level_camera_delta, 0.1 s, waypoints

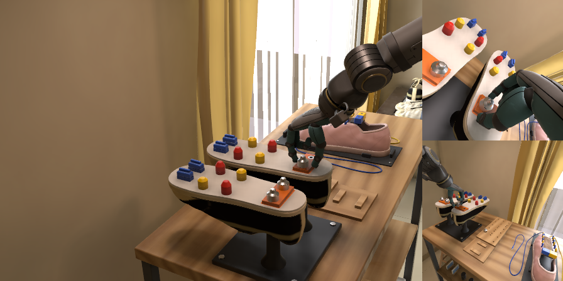R 153 431 826, 1 100 -1, -77 2 64, 17, tips 13 19 104, 13 60 106, 5 36 62. Base. Camera 612, -2 42 91, 100 6 0

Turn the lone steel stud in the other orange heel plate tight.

R498498502501436501501t500500500i500500500m500500501 B500500500
